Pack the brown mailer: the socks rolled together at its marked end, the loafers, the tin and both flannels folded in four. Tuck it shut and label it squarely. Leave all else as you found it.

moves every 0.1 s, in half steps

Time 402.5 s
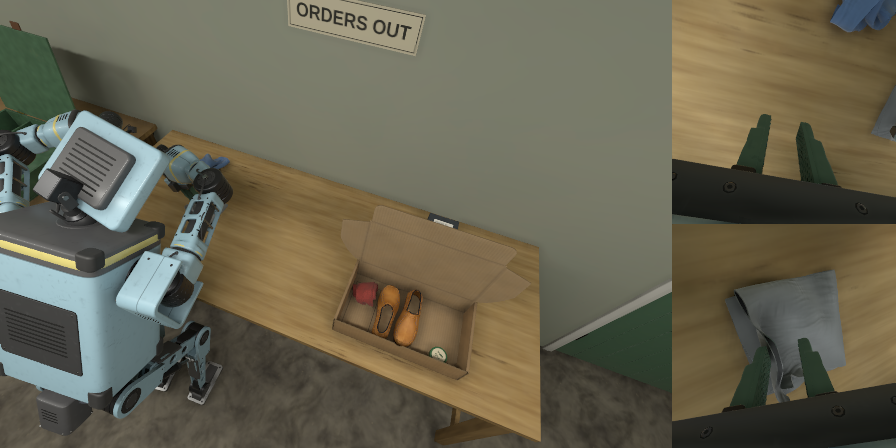C552 R372757470537592486586460467037e413694432 L318733483500600500594500465028e246688458

R491472503502500504500e491462496
R492472502503500507500e501470496
R492472502503500509500e511482495
R492472502503500509500e509486497
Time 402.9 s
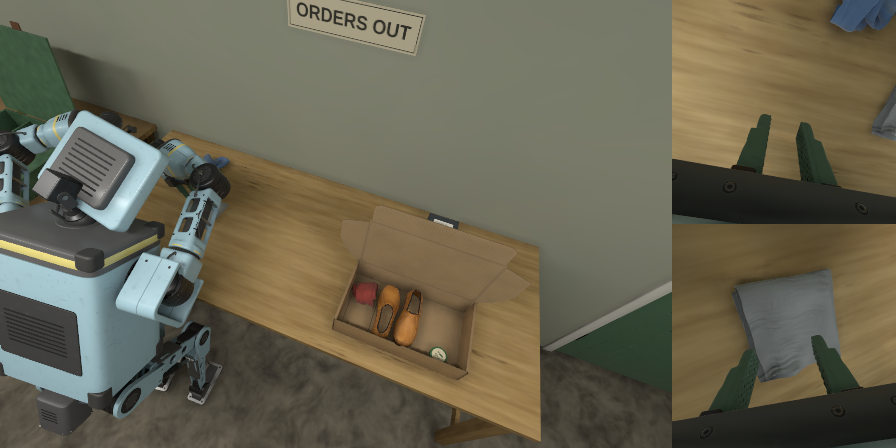C552 R370751470533593487587464467055e413688431 L318733483500600500594500465028e246688458

R493472503503500509500e512480493
R494474501503500509500e513486495
R494474501503500507500e511490495
R494476501503500507500e508488496
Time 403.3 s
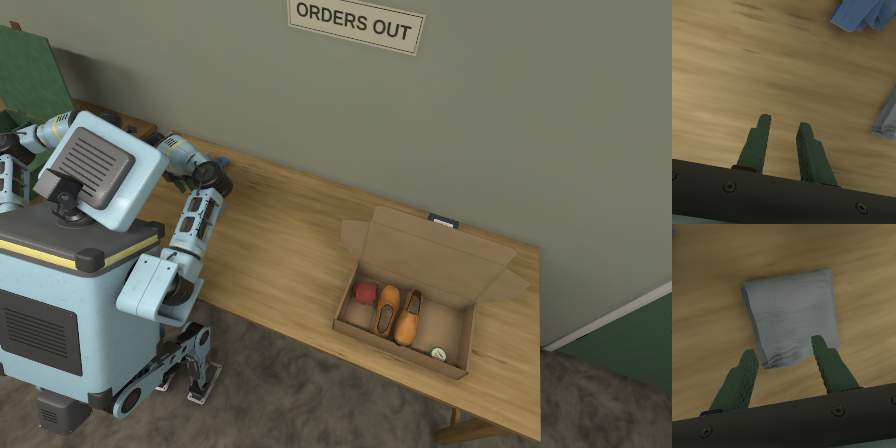C552 R369745471527596490589471466055e415685430 L318733483500600500594500465028e246688458

R497482501
R497488501502500504500
R497492501
hold
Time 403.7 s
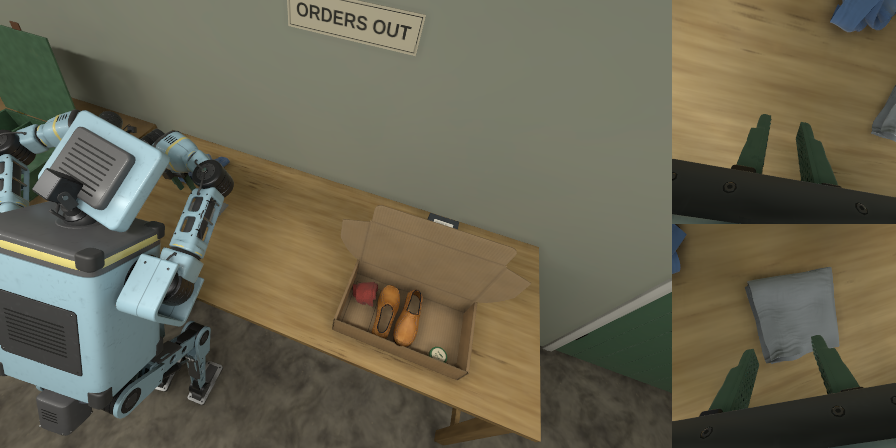C552 R368742471524597491590474466055e416683429 L318733483500600500594500465028e246688458

hold
hold
R503502499502498501475 L504500505502508501508
R508502498503496502500 L508500510504518501500
R511500498506492502500 L514500515506524499500
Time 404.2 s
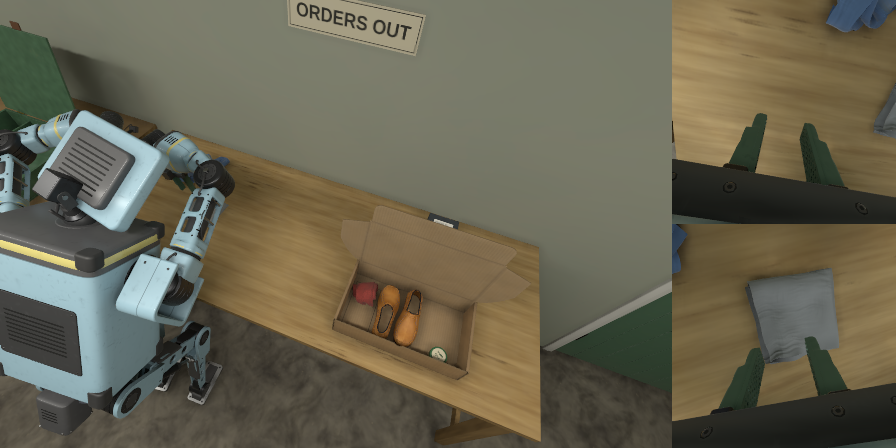C552 R369742471523597493591475467036e418683429 L319733484500600501591501459036e247688458

R514498497508490503500 L518500517506530499500
R514500497508492503500 L518500517506532499500
R514500497508492503500 L519500518506532499500
R513500495508490503500 L518500520506534499500
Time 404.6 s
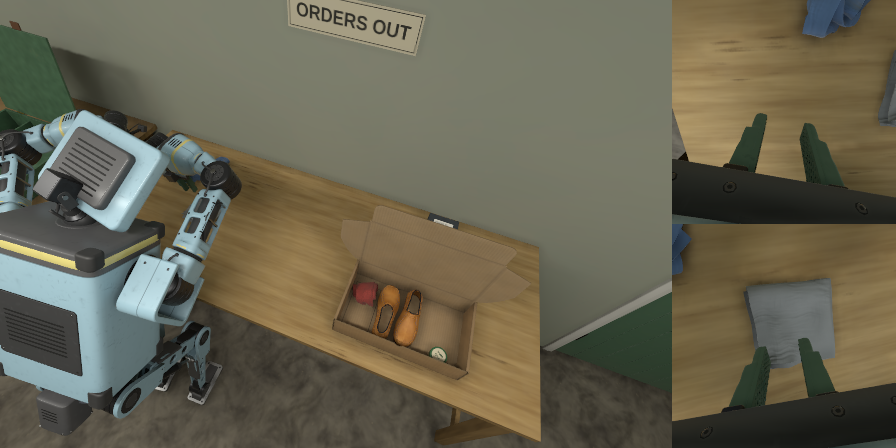C552 R372742470522598500594479472030e424682427 L323733488502600505579502439036e250689459

R515500496509490504500 L516500518507534500500
R514500497509490504500 L518500517507532500500e512496503
R514498497508492503500 L519500518506532499500e511494502
R514498497508492503500 L518500520506532499500
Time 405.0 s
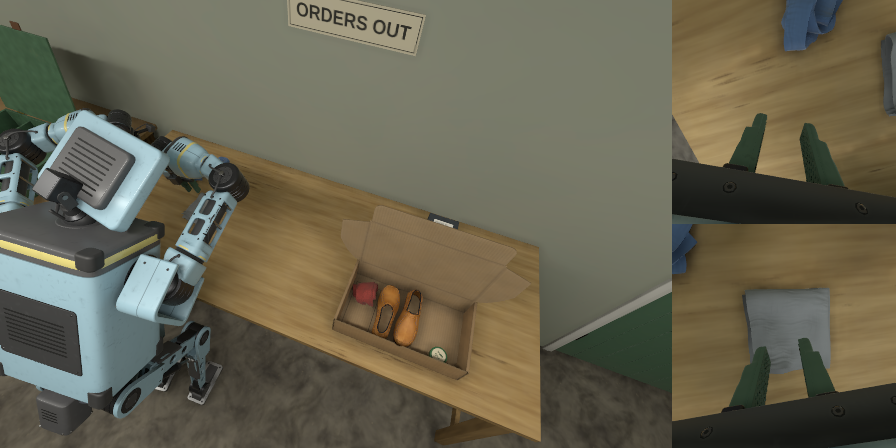C552 R375742470519598508596483477030e430681424 L327733492504599509561505421036e253688460

R512500496508490503500 L516502518506532499500
R514500497508490503500 L518500517506532499500
R514500497509492504500 L519500518507532500500
R514500497509492504500 L519500518508532498500
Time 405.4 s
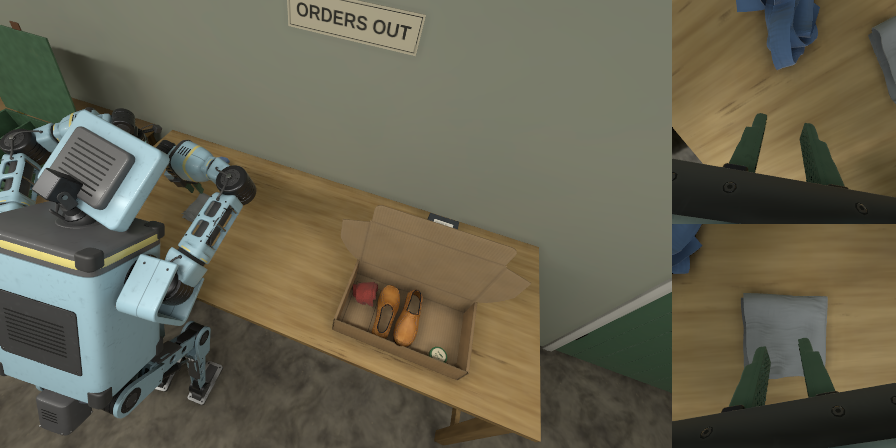C552 R378742469516597516598487483030e436681422 L331733496507599513539509408036e256689462

R514498497508490503500 L518500517507534497500
R512498496508490503500 L518498517506532499500
R512500496508492503500 L519500518506532499500
R514500497509492504500 L519500518506532499500
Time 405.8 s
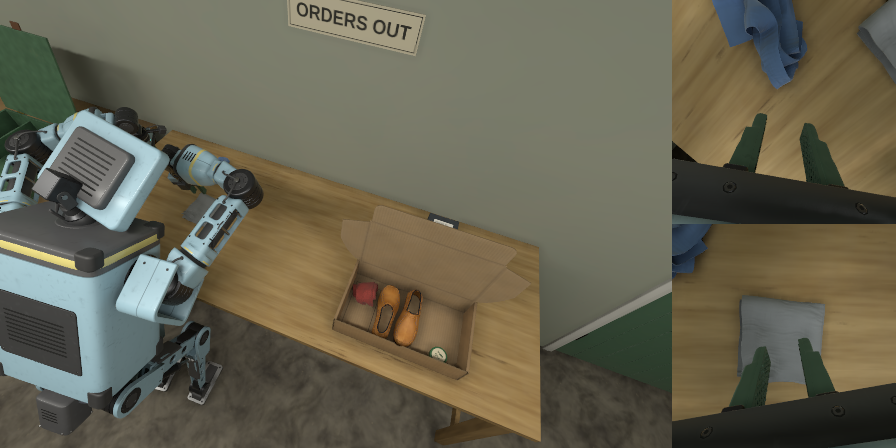C552 R381741468512597523599490490030e442682419 L335733500511598515515513402036e259691462

R514500497509490504500 L519500518507532500500
R512498496508490503500 L518500517507532500500e509500501
R514498497508492503500 L518500517506532499500e509498501
R514500497508492503500 L520500516506532499500
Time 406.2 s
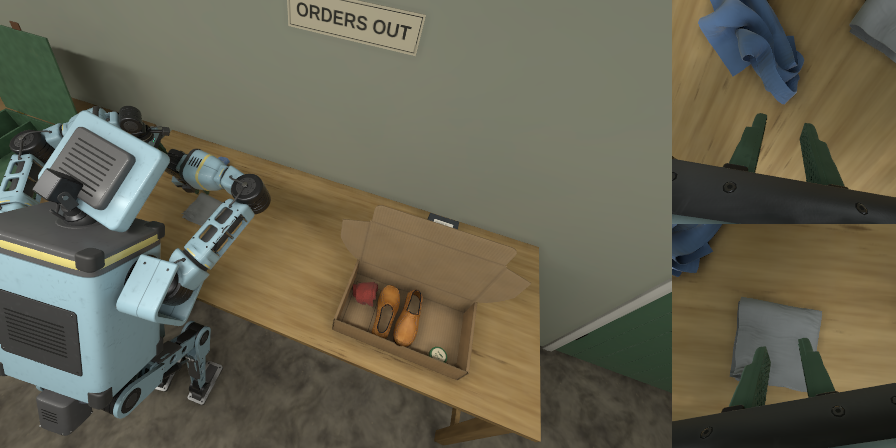C552 R383741468508595529600493495030e448683415 L338733504515598516493517402036e261691463

R512500496508490503500 L520502516506532499500
R512500496508490503500e523496480 L520504516507532500500
R512498496509490504500e525498478 L521504515509532501500
R512498496509492504500 L521506515509532504500
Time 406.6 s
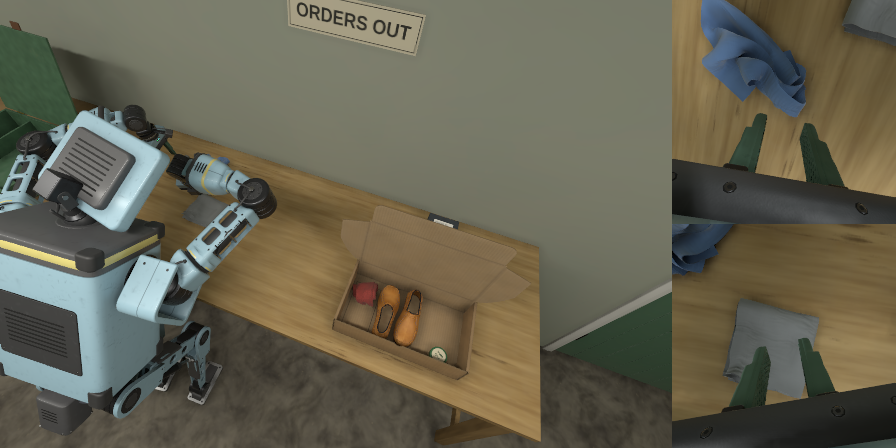C552 R386741467502593537600496503030e454683410 L343734508519597517466523409036e265692464

R515500496508492503500 L522508517512530508500
R514500497508490503500 L523510516513530509500
R512498496508490503500 L523512516514530507500
R512498496508492503500 L524512514513528506500
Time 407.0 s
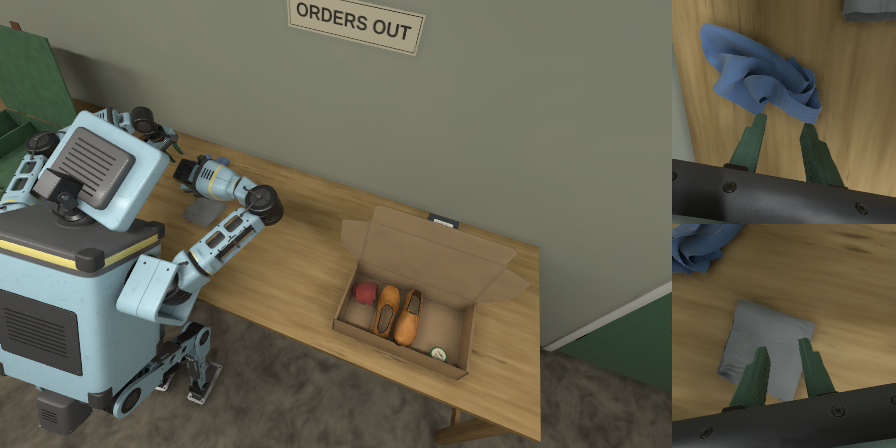C552 R389741466498591542600498509030e459684406 L348735511518596521447527420036e271693465

R512498496509492504500 L524512514512528508500
R514498497509490504500 L526514515513530509500
R515500496508490503500 L525514517513530509500e526496501
R513500495508490503500 L525512517513528509500
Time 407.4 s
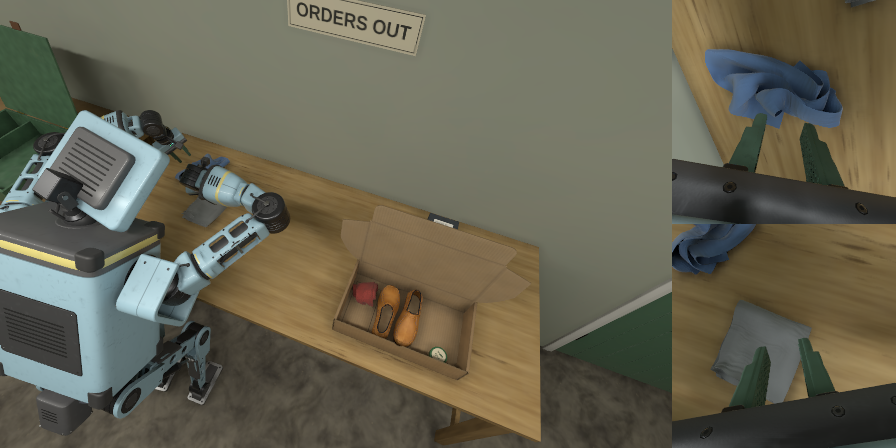C552 R393740465492587548599500517030e464687401 L354739515517595527426530439036e276694465

R512498496508490503500 L524510514514528507500
R512498496508492503500 L524514514512530508500
R512498496509492504500 L526512515512530508500
R512498496509490504500 L526512515513530509500
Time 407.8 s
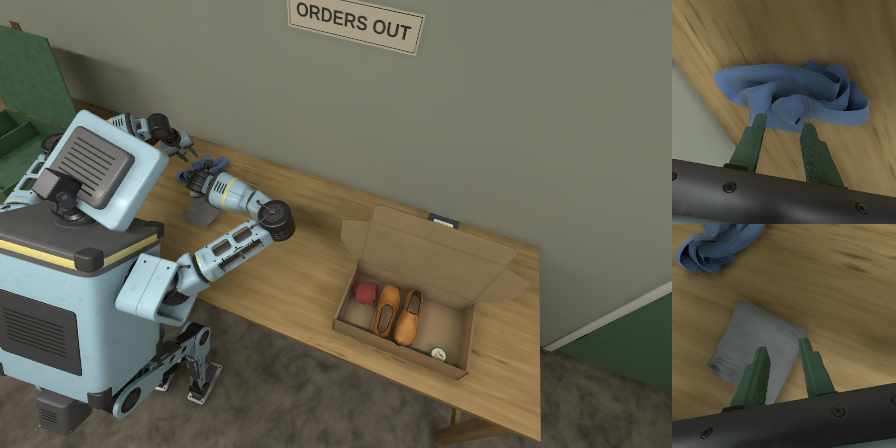C552 R395740464487584552597501523030e469689395 L359741518517593531415530458036e282695465

R512498496508490503500 L526512515514528507500
R512498496508492503500 L526512515513528506500
R512498496509492504500 L524512514513530509500
R513498495509490504500 L524512514513530509500
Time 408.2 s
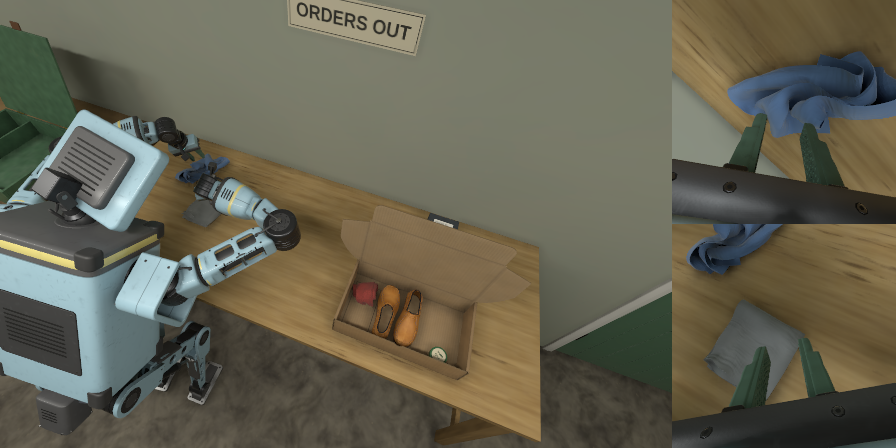C552 R398739463481580557595501530030e473692389 L365744521519591536406527481036e287697465

R513498495508490503500 L526512515512530508500
R512500496508490503500 L526512515512530508500
R512500496508492503500 L526512515514528507500
R513498495508492503500 L527512514514528507500
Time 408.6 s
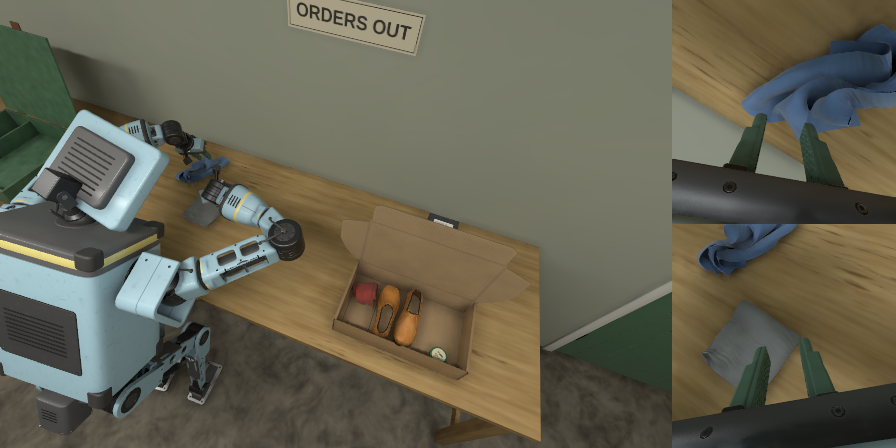C552 R401739462474575561593502538030e477694382 L371747525522588541403521509036e292699465

R513496495509490504500 L527512514513530509500
R512498496509490504500 L527512514512530508500
R512500496508492503500 L526512515512528508500
R511498495508492503500 L526510515513528509500
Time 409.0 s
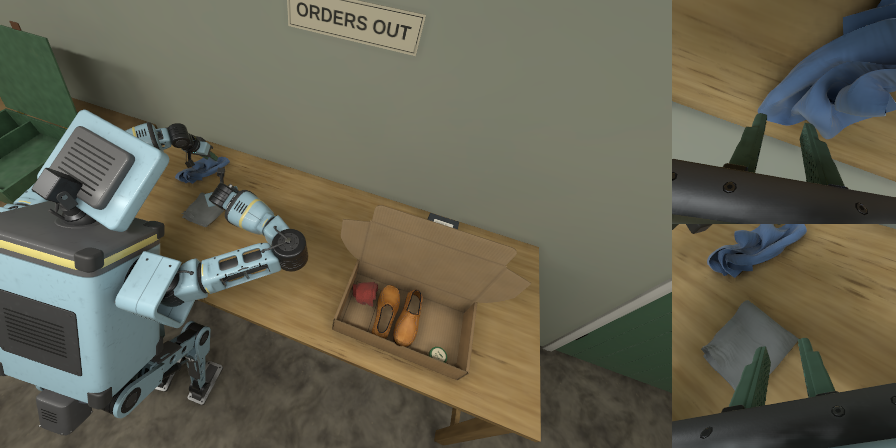C552 R404739461468571563590501544030e480697375 L376749528526586543405513530036e297701464

R511496495509490504500 L526512515513530509500
R511498495508490503500 L525512512513528506500
R511500495506492502500 L522510510511524505500
R509500497506494502500 L515506510508518506500
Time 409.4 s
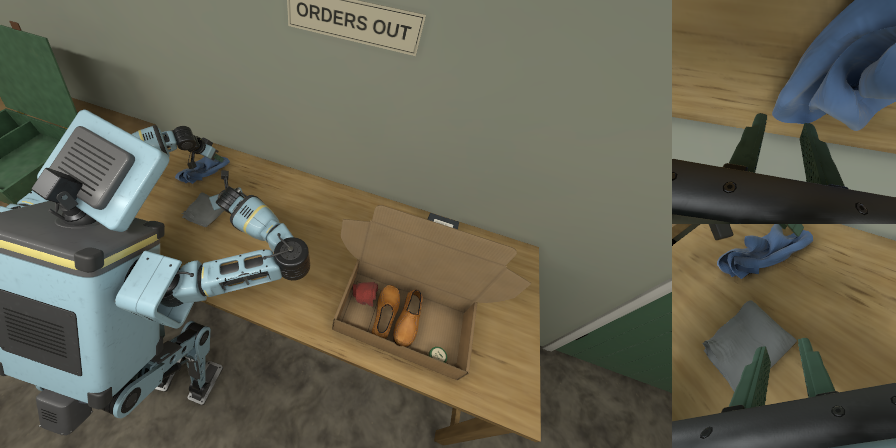C552 R406738460462566565586500550030e482698369 L382752531531584546415503552036e302704463

R507500497503496502500 L510504507505512503500
L506502502502506501500
hold
hold
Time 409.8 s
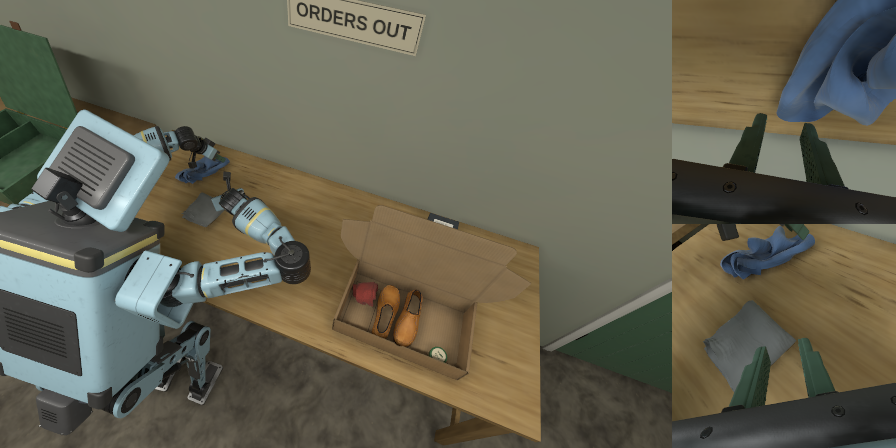C552 R407738460460564565585500552030e482699367 L384753532532583546418500557036e304705462

L503506502
L505512506
L509518508
L510522510
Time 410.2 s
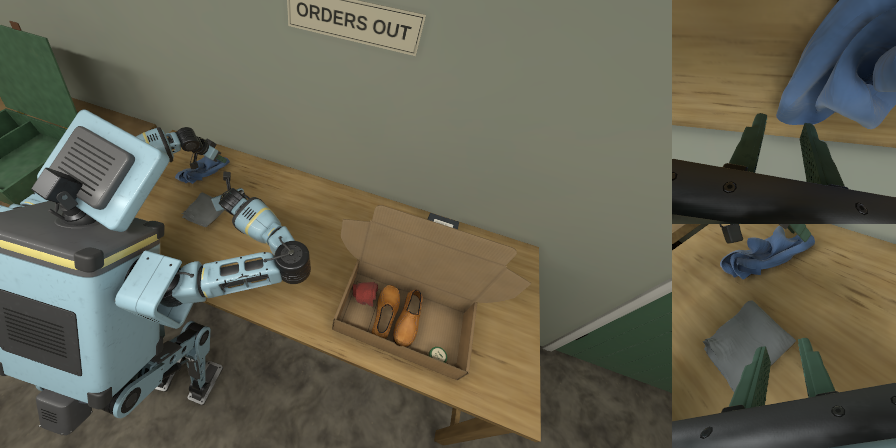C552 R407738460460564565586500552030e482699367 L385755533532583546418500557036e307706461

L510524510
L509524508
L508524510
L508526510
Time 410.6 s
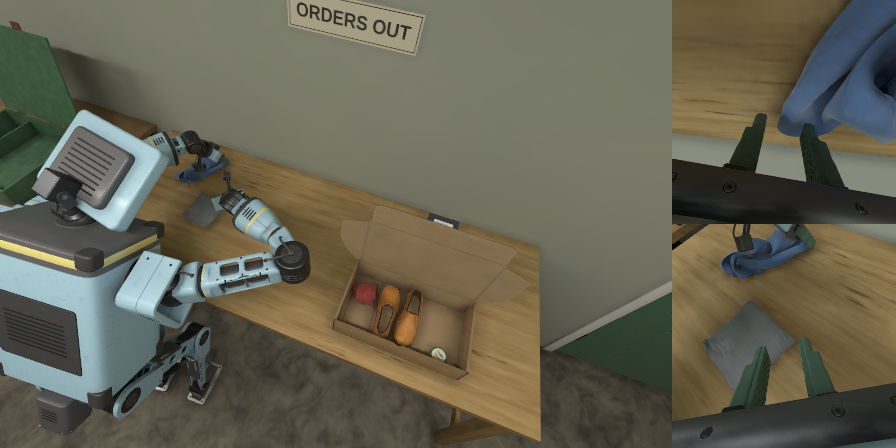C552 R407738460460564565586500552030e482699368 L387759535532583545418500557036e313710458

L508524510
L506520509
L504516505
L502510504
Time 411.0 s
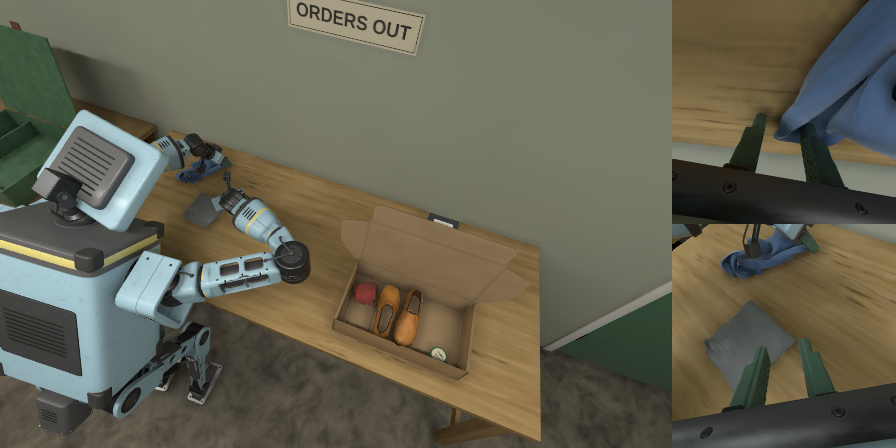C552 R407738460460564565586500552030e482699368 L388764537532583546418500557036e320712454

L501512503
L499512502500500500500
hold
hold
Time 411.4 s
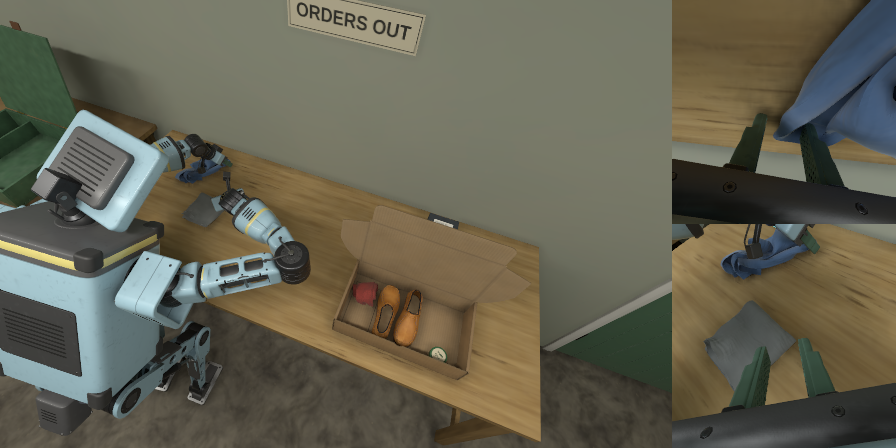C552 R407738460460564565586500552030e482699367 L388764538532583547418500557036e321712454

L496510502498500499464
L492508504
L493508503
hold
